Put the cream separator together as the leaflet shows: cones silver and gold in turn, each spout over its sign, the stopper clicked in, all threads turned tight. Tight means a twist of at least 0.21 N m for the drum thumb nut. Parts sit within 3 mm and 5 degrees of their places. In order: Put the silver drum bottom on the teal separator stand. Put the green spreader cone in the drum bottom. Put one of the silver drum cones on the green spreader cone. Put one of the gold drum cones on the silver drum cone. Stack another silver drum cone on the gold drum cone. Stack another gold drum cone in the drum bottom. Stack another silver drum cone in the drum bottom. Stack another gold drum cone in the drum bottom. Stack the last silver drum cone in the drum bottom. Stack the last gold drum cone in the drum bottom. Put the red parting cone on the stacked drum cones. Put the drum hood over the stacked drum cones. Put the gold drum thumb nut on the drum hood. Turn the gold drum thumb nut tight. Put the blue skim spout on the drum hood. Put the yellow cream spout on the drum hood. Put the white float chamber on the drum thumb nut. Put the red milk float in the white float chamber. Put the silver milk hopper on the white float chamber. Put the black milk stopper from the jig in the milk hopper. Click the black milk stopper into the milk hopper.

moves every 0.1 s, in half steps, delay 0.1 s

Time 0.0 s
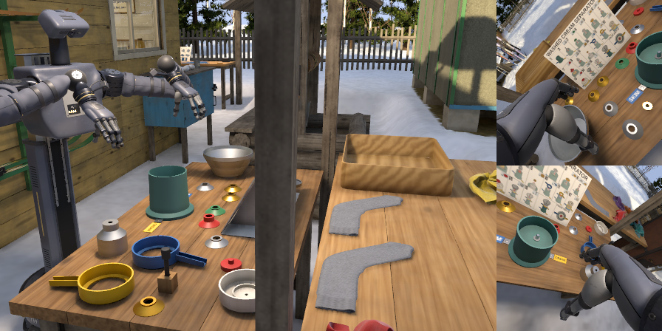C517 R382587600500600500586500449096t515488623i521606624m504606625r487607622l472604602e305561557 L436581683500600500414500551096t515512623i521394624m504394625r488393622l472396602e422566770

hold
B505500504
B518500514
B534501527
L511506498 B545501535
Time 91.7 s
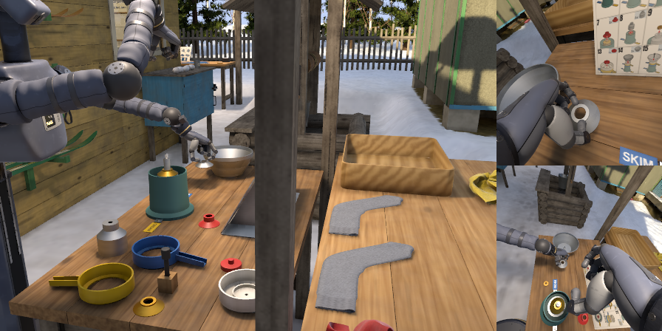C517 R428522613476595520565500576027t517518606i516576607m506543574r490540566l478539559e421527522 L454623671512595472407500463018t516477607i518432608m506455563r490457556l478458551e351565707

R501462498e500464500 L498462499e500464500
R498464499e500464500 L500464500e500464500
R498466499e500464500 L500466500e500464500
R500464500e500464500 L500464500e500464500
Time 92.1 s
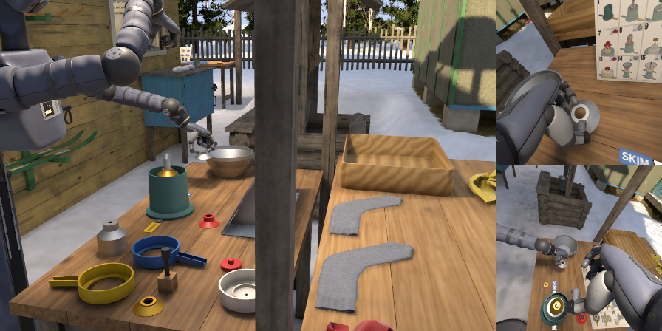C517 R428513613476595520565500576027t517518606i516576607m506543574r490540566l478539559e421519522 L453615671511595472407500463018t516477607i518432608m506455563r490457556l478458551e351557707

R500464500e500464500 L500464500e500464500
R498466499e500466500 L498466499e500466500
R499468497e500468500 L498468499e500468500
R501468498e500468500 L500468500e500468500
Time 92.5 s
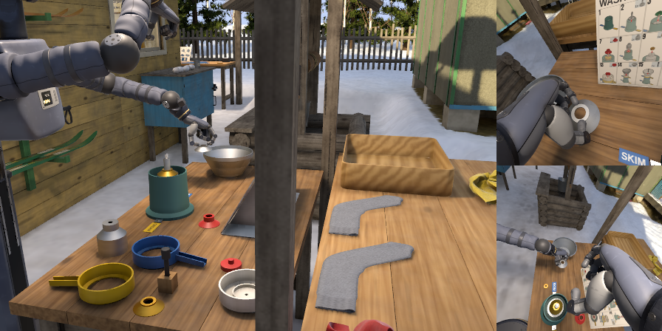C517 R428506613476595520565500576027t517518606i516576607m506543574r490540566l478539559e421512521 L453608671511595472407500463018t516477607i518432608m506455563r490457556l478458551e351549707

R500468500e500468500 L500468500e501468498
R500466500e500466500 L501466498e501466498
R500464500e500464500 L500462500e500462500
R500462500e500462500 L500462500e500462500
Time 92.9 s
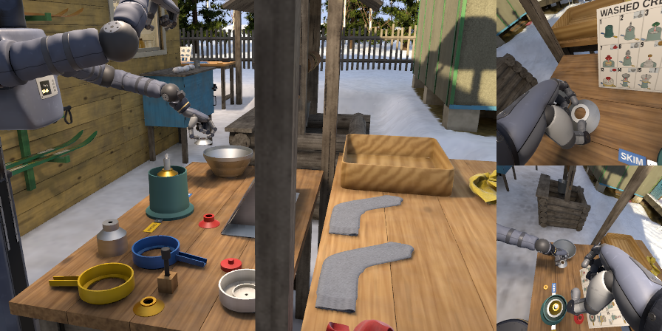C517 R428499613476595520566500576027t517518606i516576607m506543574r490540566l478539559e421504521 L454601671511595471407500463018t516477607i518432608m506455563r490457556l478458551e351542707

R498466499e501466498 L498466499e500464500
R498476499e502472497 L498476499e499468497
R500488500 L500488500
hold
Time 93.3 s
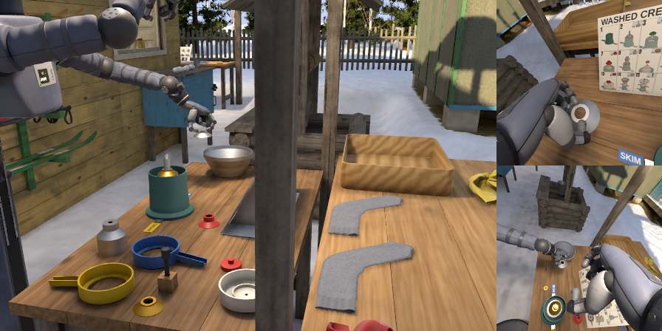C517 R428494613476595520566500576027t517518606i516576607m506543574r490540566l478539559e422498521 L453596671511595472407500463018t516477607i518432608m506455563r490457556l478458551e351535706

hold
R500498500
hold
Ri500501500
R500510486500502500500t499499500 L493496485500506500500
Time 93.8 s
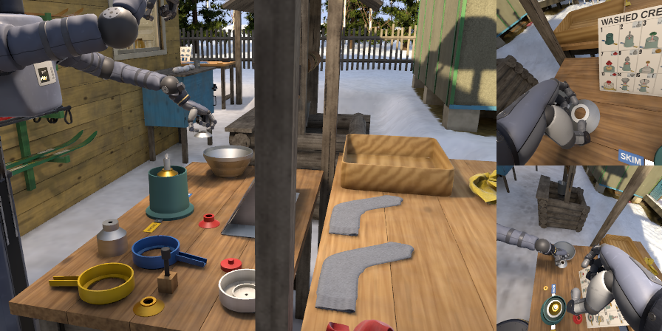C517 R428494613476595520565500576027t517518606i516576607m506543574r490540566l478539559e422498521 L453595671511595471407500463018t516477607i518432608m506455563r490457556l478458551e351535706

R501528467500504500500 L485494468500514500500
R504548445500504500500 L477492448500522500500
R505562429500506500500 L473490430500530500500
R506568421499508502500 L468490420500534500500
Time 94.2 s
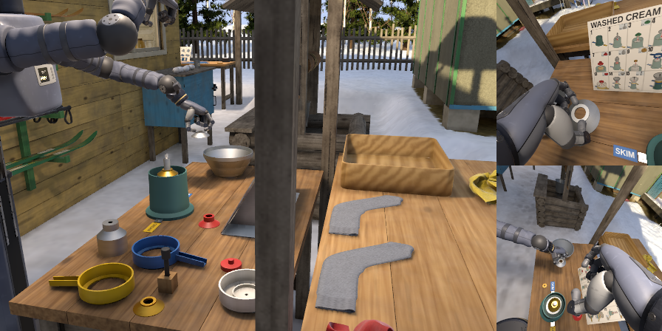C517 R428501605477595521568500574028t516517606i516577607m506543574r490540566l478539559e422507510 L450594663508595470403500475018t516477607i518432608m506455563r490457556l478458551e351535707

R507570420499508502500 L466490419500534500500
R506570421500506500500 L465490420500536500500
R504572423500506500500 L467490421500536500500
R506572421500506500500 L466492419500536500500
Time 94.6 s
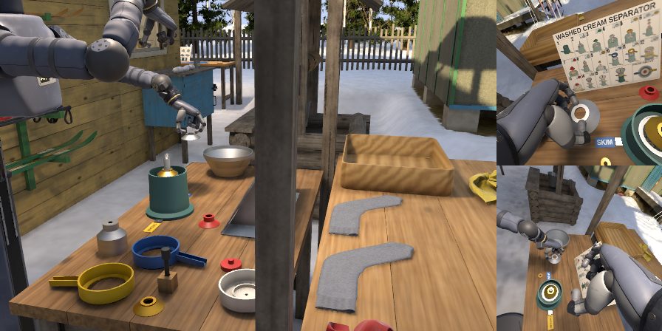C517 R430519585478595523572500569028t516517606i516577607m506543574r490540566l478539559e418521492 L441592643499595470400500504018t516477607i518432608m506455563r490457556l478458551e352536706

R507572420500506500500 L466494419499536502500
R504570420499506502500 L466496419499534502500
R504572420499506502500 L466498419500534500500
R506572421500508500500 L467502421500534500500
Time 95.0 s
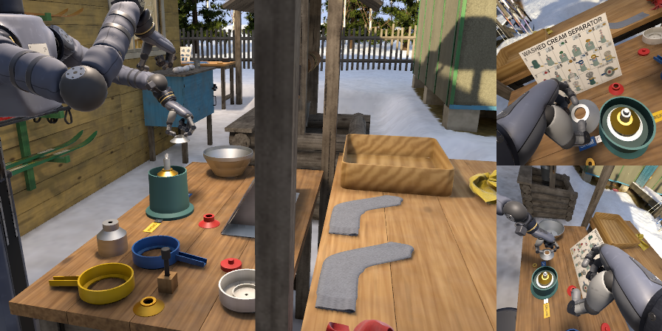C517 R431532570479595524575500566028t516517606i516577607m506543574r490540566l478539559e408533474 L435591628492595471404500527018t516477607i518432608m506455563r490457556l478458551e357541703

R506572424500508500500 L467506424500534500500e532522481
R504572423498506499500e426524427 L473516437500530500500
R506572421498506499500e421516428 L483526457500522500500
R504574423500508500500e419510437 L491534477499512502500
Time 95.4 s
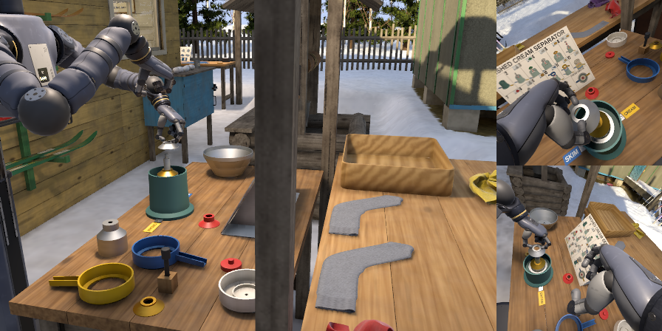C517 R433550551481595525579500562028t516517606i516577607m506543574r490540566l478539559e392539458 L428595612485595474413500550018t516477607i518432608m506455563r490457556l478458551e363546699

R503574425499508502500 L496538492
R504574423500506500500 L499528502
R506574424500506500500
R506574424500508500500
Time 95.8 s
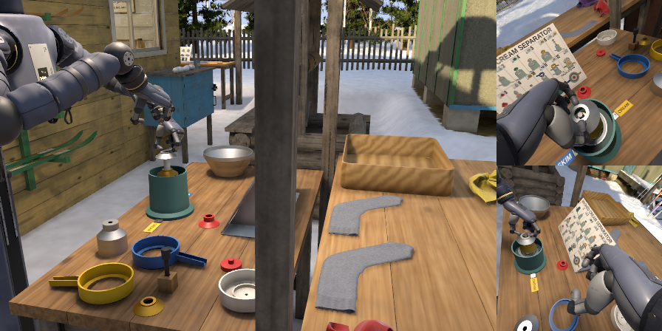C517 R434567535482595526582500557028t516517606i516577607m506543574r490540566l478539559e374539447 L428600611484595474414500551018t516477607i518432608m506455563r490457556l478458551e363548698

R506574424500508500500
R504574423500508500500
R504574423500508500500
R506576424498506499500 L500500500t502492496i501509497
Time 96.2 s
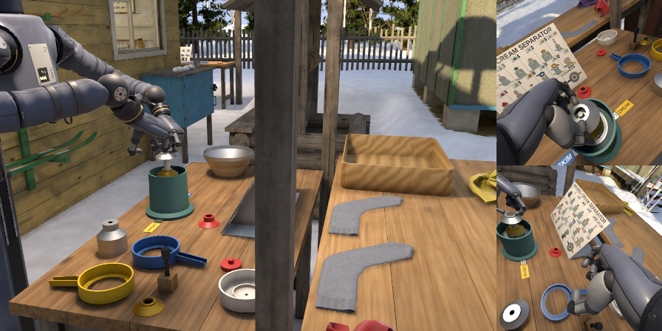C517 R435581520483595527585500553028t516517606i516577607m506543574r490540566l478539559e362535440 L428600611484595474414500551018t516477607i518432608m506455563r490457556l478458551e363548698

R505576426498506499500
R505576426500508500500
R505576426500508500500
R504578427500508500500
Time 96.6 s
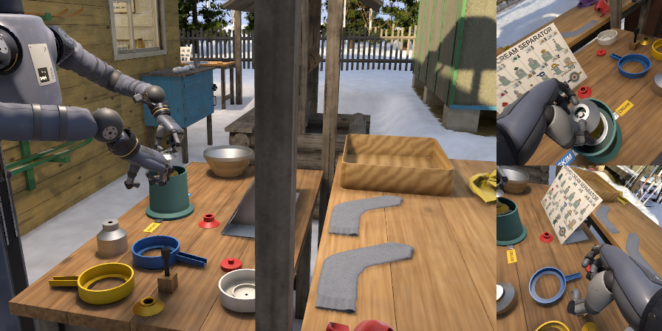C517 R436597504484595528587500548028t516517606i516577607m506543574r490540566l478539559e356534439 L428600611484595474414500551018t518476607i517431609m506455563r490457556l478458551e363548698

R504578427498508499500
R505580429498506499500
R507580430500506500500
R506580431500508500500
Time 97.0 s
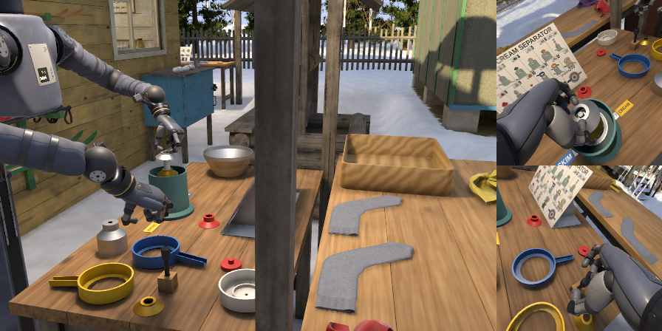C517 R438617486486595529590500543028t516517606i516577607m506543574r490540566l478539559e354539440 L428600611484595474414500551018t518476607i517431609m506455563r490457556l478458551e363548698

R505582433498508499500
R501582438497506501500 Lt499492497
R502580443497506501500e511548527
R503568461498506499500e512542525
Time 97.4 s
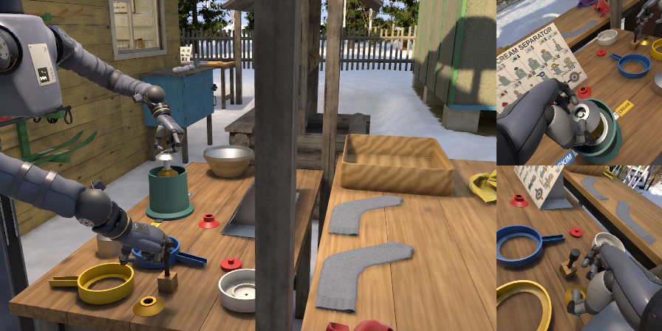C517 R438635473487595529592501538028t516517606i516577607m506543574r490540566l478539559e355550445 L428600611484595474414500551018t517476607i517431609m506455563r490457556l478458551e363548698

R501552477
R500532490500502500500
R501512496
hold
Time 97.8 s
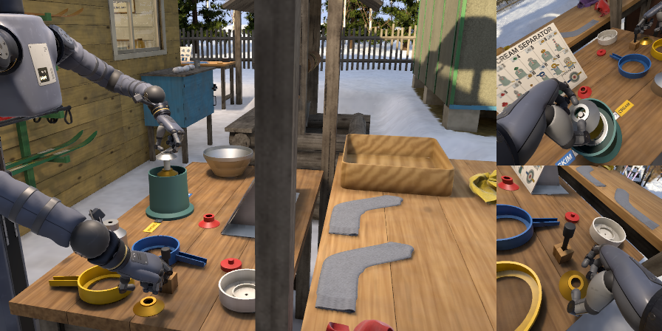C517 R439642469488595530593500537028t516517606i516577607m506543574r490540566l478539559e357555448 L428600611484595474414500551018t516476607i517431609m506455563r490457556l478458551e363548698

hold
hold
hold
R500498500
hold
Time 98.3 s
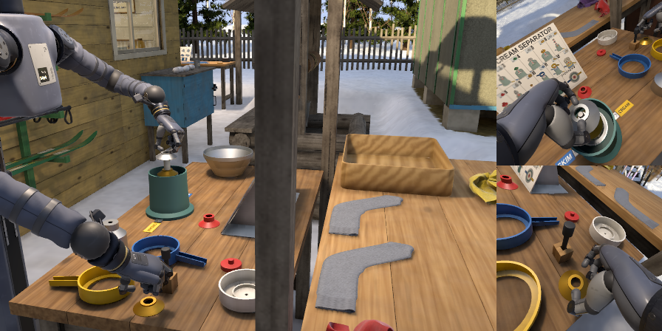C517 R439642469488595529593500537028t516517606i516577607m506543574r490540566l478539559e357555448 L428600611484595474414500551018t516476607i517431609m506455563r490457556l478458551e363548698

hold
R503518499498500499500 L499506502498500496500
R506536502 L499512502495500494500
R505542503 L499522502
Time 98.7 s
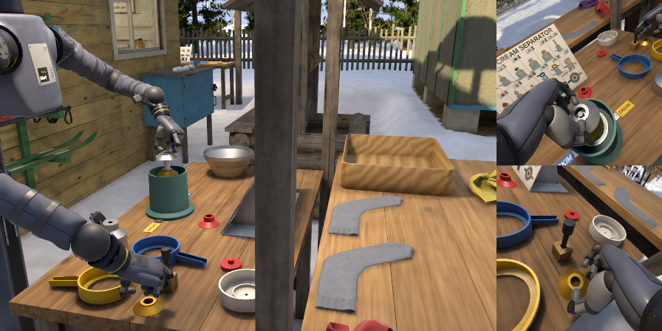C517 R439646469489595529593500537028t516517606i516577607m506543574r490540566l478539559e358558451 L428602611486595472414503551018t516476607i517431609m506455563r490457556l478458551e362548698

R503536502 L501530503
R502522501 L500540500
L500548500
L498542499
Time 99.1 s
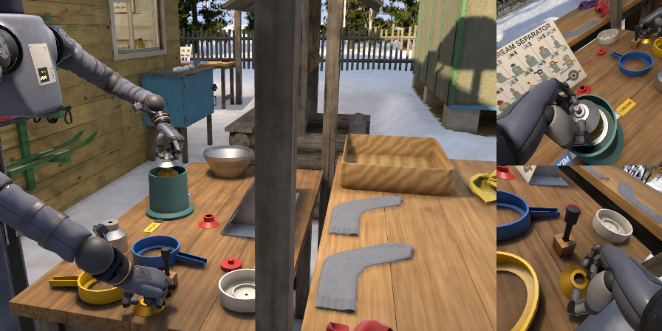C517 R440651470489595529593500537028t516517606i516577607m506543574r490540566l478539559e360561454 L428611611486595472414503551018t516476607i517431609m506455563r490457556l478458551e361551697

L498532499
L500518500
hold
hold
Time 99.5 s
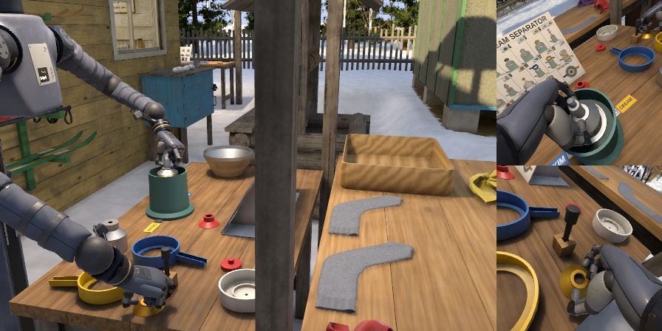C517 R440651470489595528593500537028t516517606i516577607m506543574r490540566l478539559e359561454 L428614611487595472414503551018t516476607i517431609m506455563r490457556l478458551e361553696

Rt501504500i500496500 Lt500495498i501507497
Rt501505500i501495500 Lt500498499i500503499
Lt500501500i500499500
Rt500503500i500495500 Lt500503500i500498500
Ri500495500 Lt500504500i500496500
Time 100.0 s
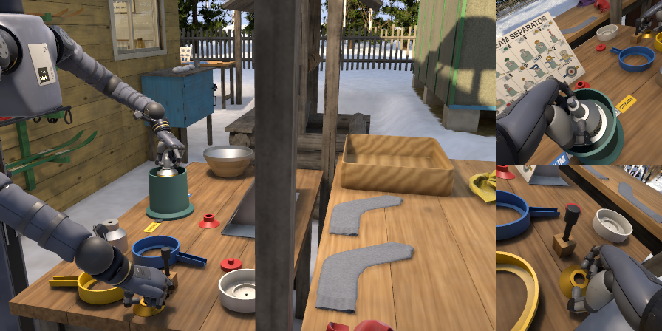C517 R440651470489595528593500537021t517522606i517572607m506543574r490540566l478539559e359561454 L428614611487595472414503551018t516477607i517431609m506455563r490457556l478458551e361553696

Rt500501500i500495500 Lt499505500i499493500m500501503r500501502l500501502
Rt500496500i500498500 Lt500503500i499495499m500501507r500501504l501502503
Rt500502499i500498499m500500499r500500499 Lm500501509r500502507l501502505
Rt501506498i501495498m500500497r500500497l501501498 Ll500500504
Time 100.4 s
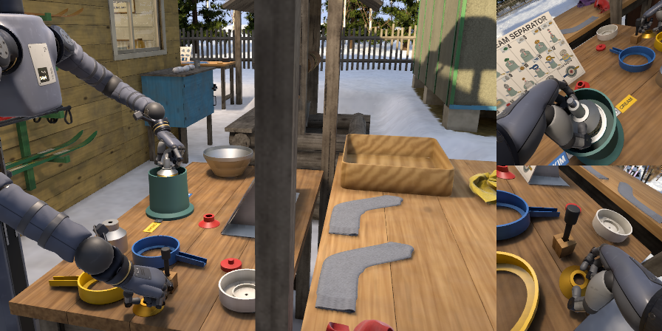C517 R440651470489595528593500537019t517521606i517568607m506543574r490540566l478539559e359561454 L428614611487595472414503551026t516482607i516424608m506457569r490459560l478460554e361553696

Rt501509498i501493497 Lm500500502r500500504l500500502
Rm500500497r500500497l501501497 Lm500500503r500500502l500500502
Rt500508497i502491497m500500497r500500497 Lm500500503r500500502
Rm500500497r500500497l500500498 Lm500499504
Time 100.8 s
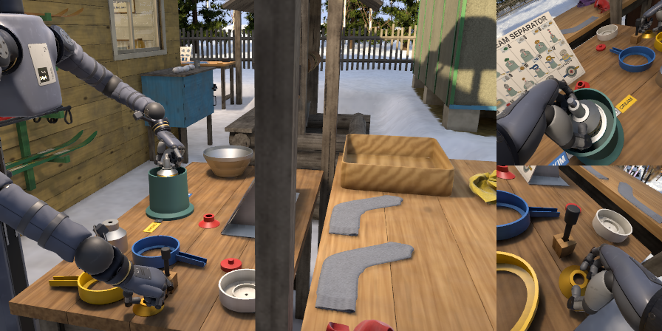C517 R440651470489595528593500537018t518523607i517569608m506543570r490540562l479540556e359561454 L428614611487595472414503551026t516482607i516424608m506457573r490459564l478460558e361553696

Rt499508497m500500497r500500497l500500498 Lm500499503r500500502l501500501
Lr500501501l501500501
R498496499m501500497r500501497l500501498 L500496500
R500474500500498500500 L500476500l500501501
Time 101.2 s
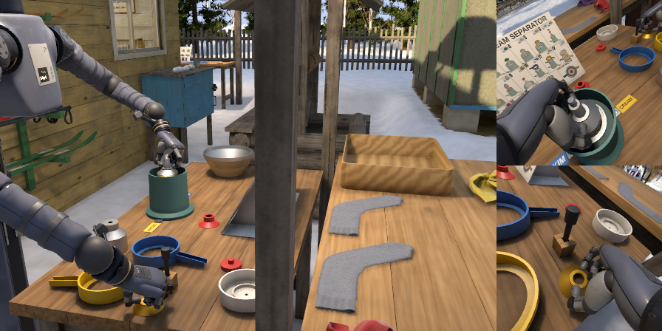C517 R440650470489595528593500537018t517523607i518569608m506543567r490540559l479540554e359561454 L428614611487595472414503551027t516482607i516424608m506456576r490460566l479460559e360553696

R501446503m500500497r500501498l500501498 L500450500
R499422509500496500500 L500432500m500500499l500500501
R496408519500492500500m500501498r500501498l500501498e487434455 L501428503
R497402532500490500500 L515440510m500500498
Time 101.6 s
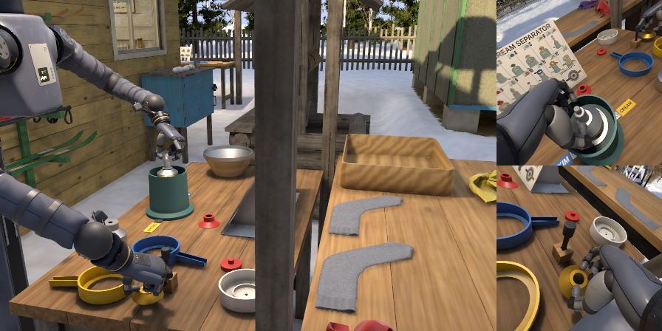C517 R440635472488595528592500540018t517523607i518569608m506544564r490541557l478541552e356551446 L428601611487595472414503551027t516482607i516424608m506456576r490460566l478461560e361548698

R498404545502492501500 L534462521
R496412558502492501500m500501499r499502499 L561488535
R496420570500490500500 L579504544
R494428579500490500500 L583516549
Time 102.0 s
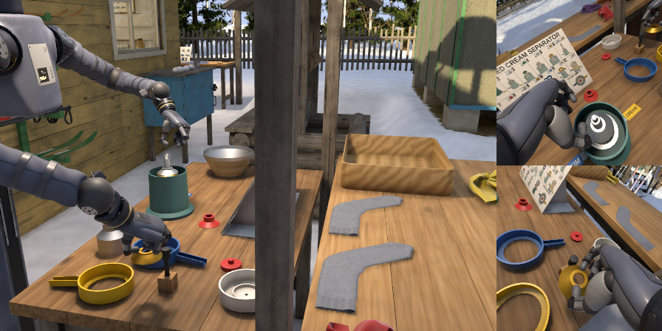C517 R439618481486595527589500545019t517523607i518569608m507545563r490543556l478542551e355539440 L437597617487595472414503551027t516482607i516424608m506456574r490460566l478461560e366546697

R494434583502492501500 L579520547
R492442589502492501500 L562520537
R491448594502492501500 L541514526
R493454599503492499500 L518508512
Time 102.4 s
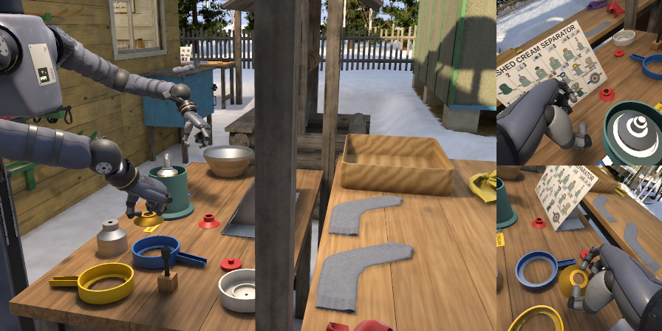C517 R437603503484595526586500551019t517523607i518569608m507545563r490543556l478542551e357536440 L453601626486595471414503551027t516482607i516424608m506456574r490460566l478461560e371548694

R491460601500490500500 L507502505
R491466601500490500500 L500500500
R493470602502492501500e544534528
R494474605502492501500
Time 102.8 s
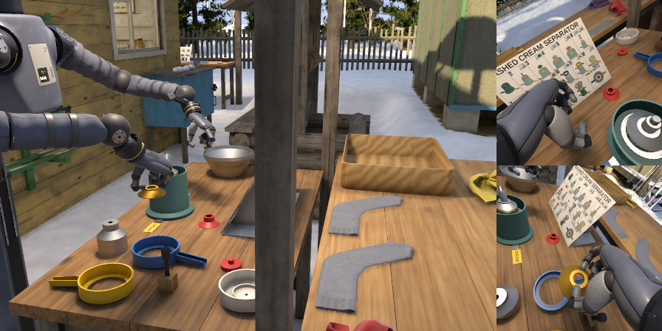C517 R435595524482595525582500557019t517523607i518569608m507545563r490543556l478542551e365543444 L454601627487595472414503551027t516482607i516424608m506456574r490460566l478461560e372549693

R492478606500492500500
R491482605501492498500
R491482605501490498500
R491486605500490500500
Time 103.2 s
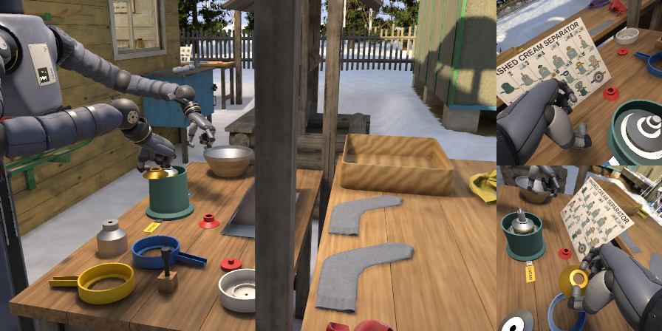C517 R433592544481595524579500561019t517523607i518569608m507545563r490543556l478542551e377553455 L454601627487595472414503551027t516482607i516424608m506456574r490460566l478461560e372549693

R492490606500492500500
R492494606500492500500
R492494606500492500500
R491496608500492500500
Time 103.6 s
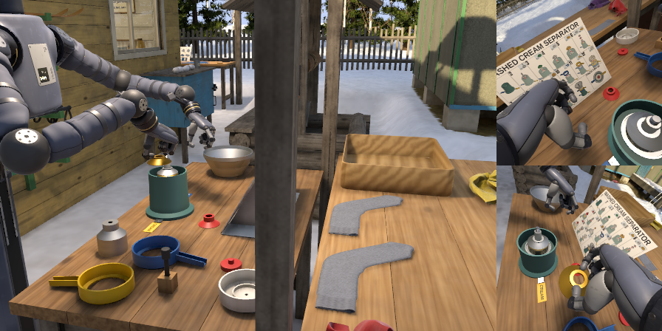C517 R431590570479595523574500567019t517523607i518569608m507545563r490543556l478542551e389561472 L454601627487595472414503551027t516482607i516424608m506456574r490460566l478461560e372549693

R491500608501492498500
R491504605501492498500
R491506605500490500500
R492512604500490500500e531506589
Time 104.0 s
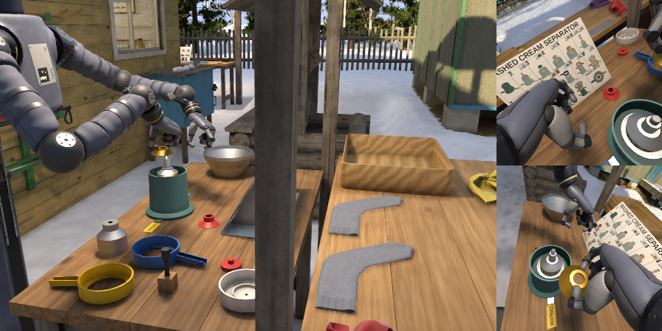C517 R429590594478595521569500572019t517523607i518569608m507545563r490543556l478542551e397565492 L454601627487595472414503551027t516482607i516424608m506456574r490460566l478461560e372549693

R493516599501492498500e523504584
R493522578501494498500
R495530553
R497536525
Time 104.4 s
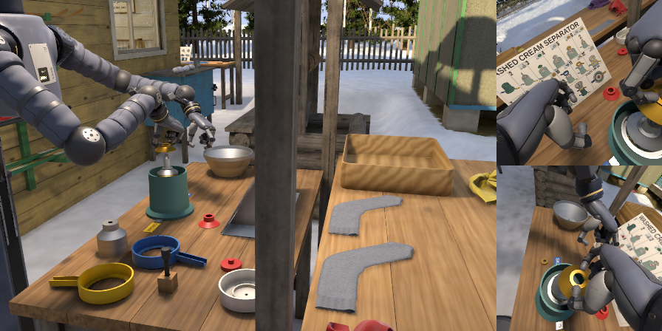C517 R428595611477595520566500575019t517523607i518569608m507545563r490543556l478542551e400567507 L454601627487595472414503551027t516482607i516424608m506456574r490460566l478461560e372548693

R498536506
R498524499
hold
hold
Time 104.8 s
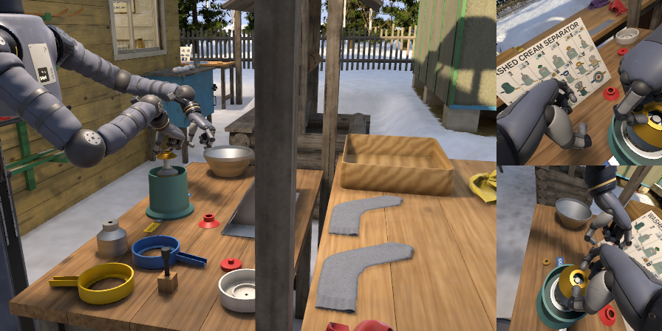C517 R428600612477595520566500575019t517523607i518569608m507545563r490543556l478542551e399569508 L454601627487595472414503551027t516482607i516424608m506456574r490460566l478461560e372548693

hold
R500512500
R499528497
R498540499500498500500
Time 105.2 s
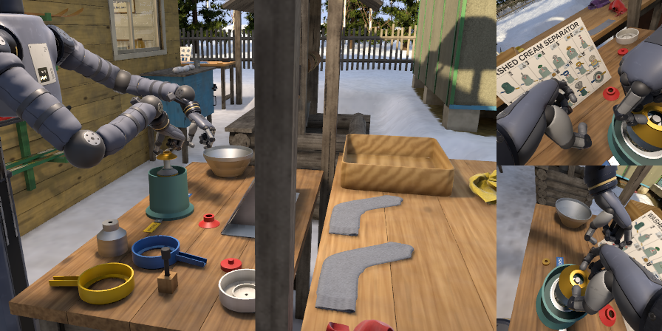C517 R428602612477595520566500575019t517523607i518569608m507545563r490543556l478542551e398570508 L454601627487595472414503551027t516482607i516424608m506456574r490460566l478461560e371549693

R498544499
R500540500
R500536500t500506498i501493497
R500522500t500502499i500497499
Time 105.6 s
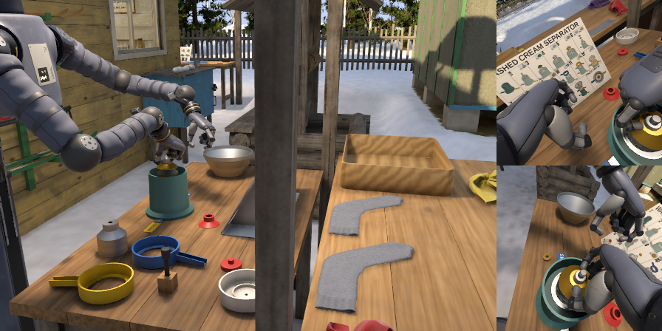C517 R428612612477595520565500576019t517523607i518569608m507545563r490543556l478542551e395572508 L454601627487595472414503551027t516482607i516424608m506456574r490460566l478461560e371549693

Rt500499500i500501500
Rt500497500i500502500
Rt500496500i500504500
Rt499495500i499506500m500499503r500498502l500499502
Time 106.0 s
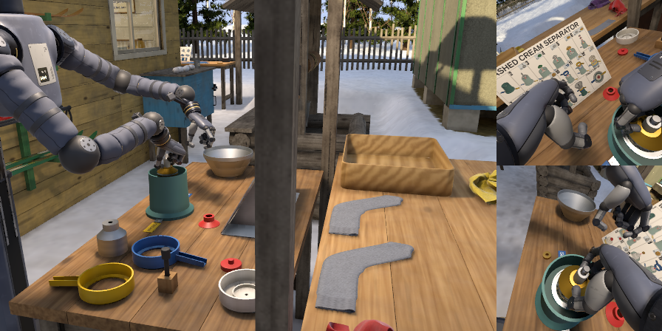C517 R428613612477595520565500576021t517521607i518570608m507545563r490543556l478542551e395572508 L454601627487595472414503551027t516482607i516424608m506456574r490460566l478461560e371548693

Rt499497500m500498507r500499504
Rm500498507r500498507l501498506
Rm500499507l501499503
Rm500500505r500500504
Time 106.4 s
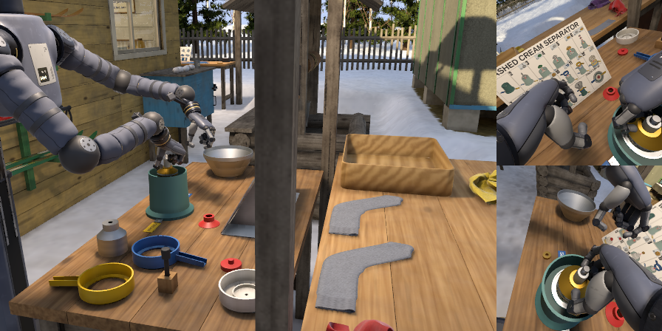C517 R428613612477595520565500576027t516518607i517575608m507543569r490541561l478540555e395572508 L454601627487595472414503551027t516482607i516424608m506456574r490460566l478461560e371549693

Rr500500502l501499503
Rm500501502r500500502
Rm499501502
Rr500500502l500500502
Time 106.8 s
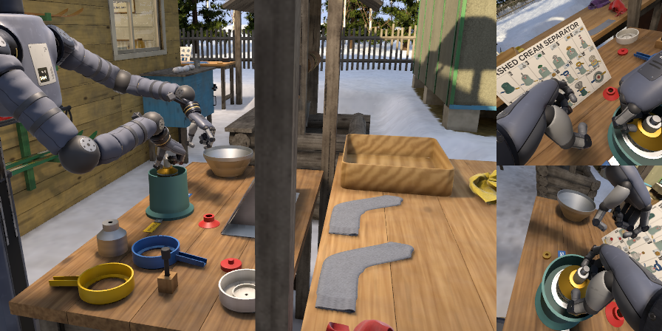C517 R428613612477595520565500576027t516518607i517575608m506544574r490541565l479539559e395572508 L454601627487595472414503551027t516482607i516424608m506456574r490460566l478461560e372549693

Rr500499501l500500501 Lt500502503i500497505m500501504
Rr500499501 Lt502509512i501488514m499496522
Rm501500500 Lt500520516i503477516m498473543
Lt500526512i505476510m499448544
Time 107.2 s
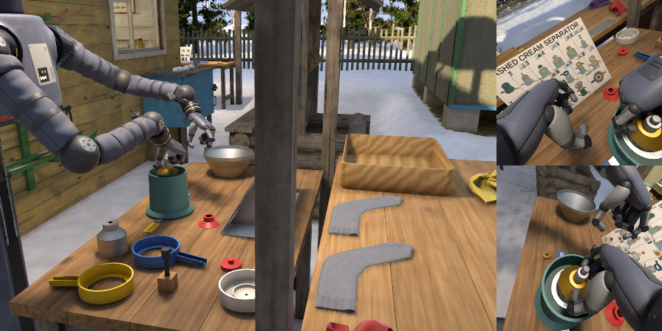C517 R428613612477595520565500576027t516518607i517575608m506544575r490540566l479539559e395572508 L454601627487595472414503551045t518491618i517410622m505452598r490460566l478461560e371549693

Lt501521505i505487503m501445527
Lt500510501i505495500
Lt498504499i503498499m502483500
hold
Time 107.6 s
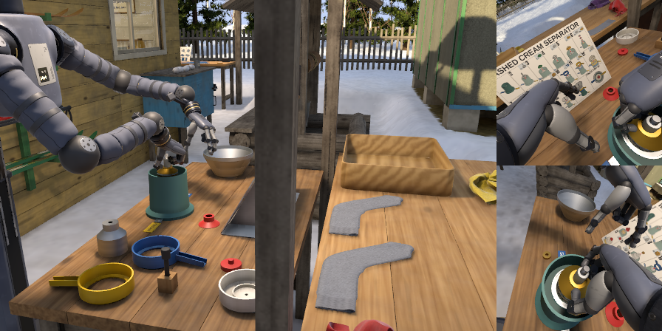C517 R428613612477595520565500576027t516518607i517575608m507544575r490540566l479539559e395572508 L454601627487595472414503551096t517511623i523396625m506398625r490460566l478461560e372549693

Li501498500m500497500
R498488499
R500464500
R500444500
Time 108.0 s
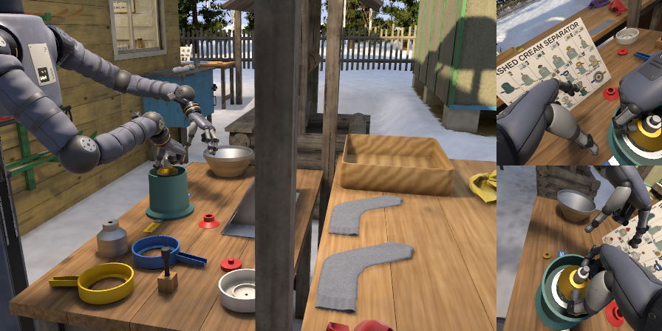C517 R428611612477595520565500576027t516518607i517575608m507544575r490540566l479539559e396571508 L454601627487595472414503551096t515513623i524394624m506394625r490460566l478461560e372549693

R498436499
R496444488
R495466465
R493490437 L503500488502502501500t500489502i500511501m500508500
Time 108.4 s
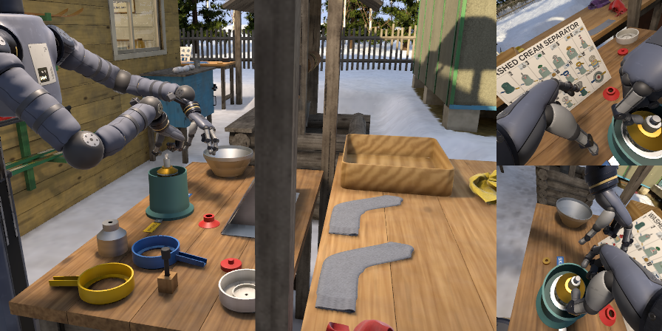C517 R427599610478595520565499576027t516518607i517575608m507544575r490540566l479539559e398569505 L454601627487595472414503551096t515512623i524394624m506394625r490460566l478461560e371549693

R490508413e481496419 L509500465504508498500t500484502i500516501m500512500
R489518400e471494405 L516502438508514496500i500514501m500512500
R488524397e461492405 L521510417511518495500i500512500m500512500
R487526399e456488409 L524518405512522494500t500495500i500512500m500512500
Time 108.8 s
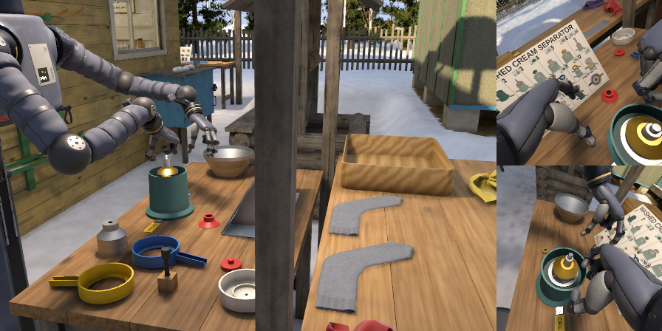C517 R425601591478595520566499576027t516518607i517575608m507544575r490540566l479539559e392568486 L456602618486596476418502557075t515498625i524410625m506406625r490460566l478461560e379551686

R487528399 L524528402511524491500t500499498i500510500m500512500
R487528399 L523540407511524491500t500500498i500505500m500505500
R487530399 L521552413511524491500t500492499i500502500m500505500
R487532399 L517566422511524488500t500498500i500502500m500501500e538520427
